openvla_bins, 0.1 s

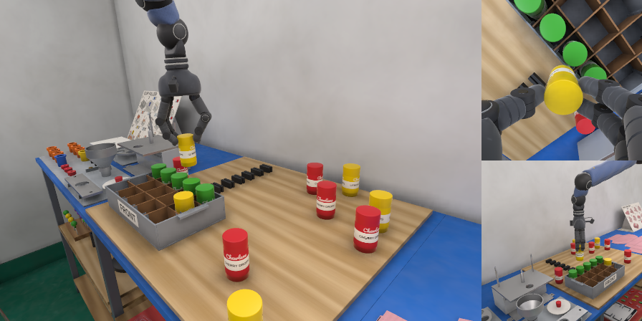R -153 -69 808, 6 94 33, -100 4 7, 36, tips 0 -30 176, 15 29 178, -15 29 178. Base. Camera 388, -5 -95 -32

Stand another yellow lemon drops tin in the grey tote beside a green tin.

124 130 110 128 128 128 36 128 128 128 128 128 128 128 128 128 128 128 128
